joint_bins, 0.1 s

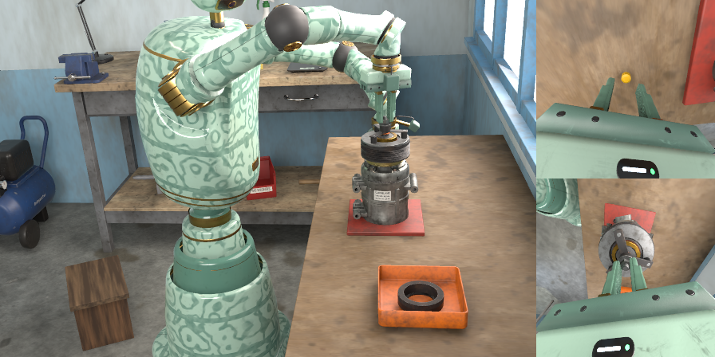R joints 131 16 -120 84 152 -91 144, 522 -81 279, -2 0 -100, 88 47 -2, 16. L joints 84 31 -94 94 105 -95 76, 497 135 50, 0 0 -100, -30 -95 0, 38. Torso joints 293. Base. Camera 680 -1615 797, -27 88 -40, 96 26 -7

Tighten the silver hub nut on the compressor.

127 128 129 127 128 126 125 19 128 128 128 128 128 128 128 89 128 128 128 128
